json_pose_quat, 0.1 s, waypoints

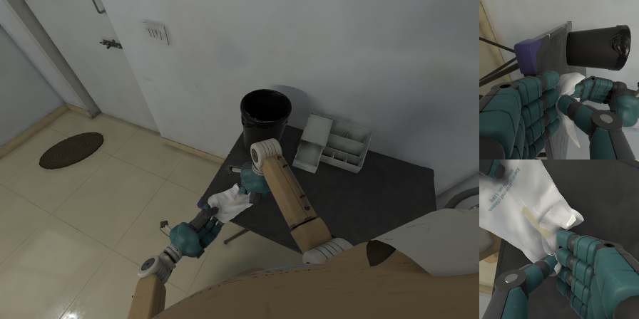R 425 -213 800, 4 7 -100, 88 -48 1, 0, tips 0 -13 181, 43 6 184, 14 6 184, -14 6 184, -43 6 184. L 405 -37 777, 52 -83 -20, 10 -17 98, 0, tips 0 11 180, 43 -10 184, 14 -10 184, -14 -10 184, -43 -10 184. Camera 85 -27 1552, 55 -20 -81, -35 -94 0
{"right": {"position": [0.425, -0.213, 0.800], "rotation": [0.019, -0.859, -0.511, -0.037], "gripper": 0.000, "thumb": [0.000, -0.013, 0.181], "index": [0.043, 0.006, 0.184], "middle": [0.014, 0.006, 0.184], "ring": [-0.014, 0.006, 0.184], "little": [-0.043, 0.006, 0.184]}, "left": {"position": [0.405, -0.037, 0.777], "rotation": [0.607, 0.745, 0.214, 0.176], "gripper": 0.000, "thumb": [0.000, 0.011, 0.180], "index": [0.043, -0.010, 0.184], "middle": [0.014, -0.010, 0.184], "ring": [-0.014, -0.010, 0.184], "little": [-0.043, -0.010, 0.184]}}

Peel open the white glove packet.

{"right": {"position": [0.425, -0.220, 0.800], "rotation": [0.011, -0.858, -0.511, -0.038], "thumb": [0.000, 0.016, 0.165], "index": [0.043, -0.005, 0.178], "middle": [0.014, -0.005, 0.178], "ring": [-0.014, -0.005, 0.178], "little": [-0.043, -0.005, 0.178]}, "left": {"position": [0.404, -0.032, 0.776], "rotation": [0.605, 0.746, 0.215, 0.178], "thumb": [0.000, -0.015, 0.165], "index": [0.043, 0.002, 0.178], "middle": [0.014, 0.002, 0.178], "ring": [-0.014, 0.002, 0.178], "little": [-0.043, 0.002, 0.178]}}
